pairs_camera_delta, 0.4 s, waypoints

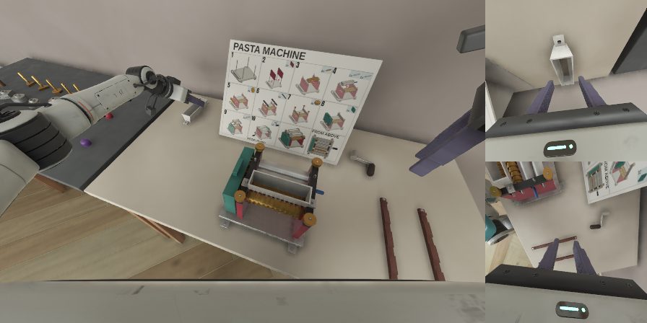R 359 0 344, 0 60 80, 69 -58 43, 37. L -205 -254 734, 31 -8 95, -90 -35 26, 64. Base. Head 0 53. Camera 493, 0 -60 -80

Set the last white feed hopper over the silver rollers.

R: position x=+0 y=+0 z=+0 rotation rx=-0.1 ry=-0.4 rz=-0.5 | L: position x=+0 y=+13 z=+18 rotation rx=+0.0 ry=-0.2 rz=+0.2 | base forward=+0 left=+0 turn_left=+0.0 | head pan=-0.1 tilt=+0.0
